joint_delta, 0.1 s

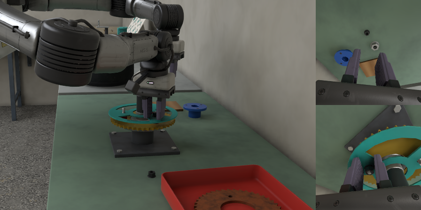R joints 73 46 -85 111 77 -84 -3, 485 -193 108, 3 6 -100, -92 39 0, 23. L joints 87 21 -93 92 87 -86 -41, 534 45 162, 0 0 -100, -93 38 0, 30. Torso joints 372. Base. Camera 419 -1238 418, 7 96 -27, 100 -6 3

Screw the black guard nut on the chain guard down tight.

R501500499499502501479506 B500500500
